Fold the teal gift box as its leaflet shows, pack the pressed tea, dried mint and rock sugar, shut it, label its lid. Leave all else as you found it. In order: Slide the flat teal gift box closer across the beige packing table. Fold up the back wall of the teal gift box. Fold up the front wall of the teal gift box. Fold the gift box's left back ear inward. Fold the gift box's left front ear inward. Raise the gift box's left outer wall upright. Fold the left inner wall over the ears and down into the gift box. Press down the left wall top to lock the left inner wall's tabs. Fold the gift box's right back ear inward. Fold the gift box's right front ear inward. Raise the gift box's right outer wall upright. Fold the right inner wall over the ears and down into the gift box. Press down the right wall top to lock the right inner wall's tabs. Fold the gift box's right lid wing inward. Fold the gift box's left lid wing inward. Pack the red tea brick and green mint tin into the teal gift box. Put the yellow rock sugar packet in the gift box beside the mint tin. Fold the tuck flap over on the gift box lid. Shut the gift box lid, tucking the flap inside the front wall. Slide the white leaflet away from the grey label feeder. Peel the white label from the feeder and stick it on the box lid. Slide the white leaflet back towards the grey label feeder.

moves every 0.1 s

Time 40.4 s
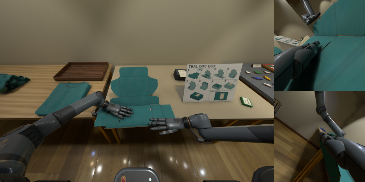C545 R539643308455589503411455508027t558603574i533640600m506652602r478644598e622548265 L470662341534594495407534516028t558397574i533357597m506347601r478356598e396591278 E500545

R487477521497510486500
R487477521497510487500r500501498
R487477521497510487500
R487478521498510486500r500501498 Lm500513513r501505505
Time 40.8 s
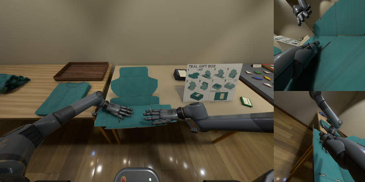C545 R535634316472596503406472522027t558603574i533640600m506652602r478642600e621539266 L470662341534594495407534516028t558397574i533357596m506347601r478356598e396591277 E500545

R486478521498509486500
R486478521497509487500 Lr501504505
R487479521497509487500
R492486514499507491500 Lr501504504
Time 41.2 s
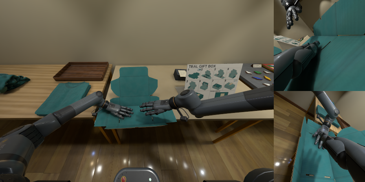C545 R530624325494600502407494536027t558603574i533640600m506652602r478642601e611524276 L470662341534594495407534516028t558397574i533357596m506347601r478356598e396591277 E500545

R497494506 Lr500503504
hold
R501500501
Lr500503503
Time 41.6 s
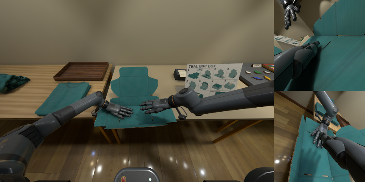C545 R530624326495600502408495538027t558603574i533640600m506652602r478642601e609520278 L469662341534594495407534516029t558397574i533357596m506346601r478356597e396591277 E500545

Lr501504504
R499500502 Lm500514513r500503503
R499500502
Lr501504503
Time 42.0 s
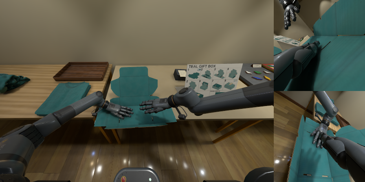C545 R529624326495600502408494538027t558603574i533640600m506652602r478642601e609520278 L470662341534594495407534516028t558397574i533357596m506347601r478356597e396591277 E500545

Lm500514513
hold
hold
Rt502499501i500499501r500504496 Lr500503503
Rt517484510i499492508m500495505 Lr500502503
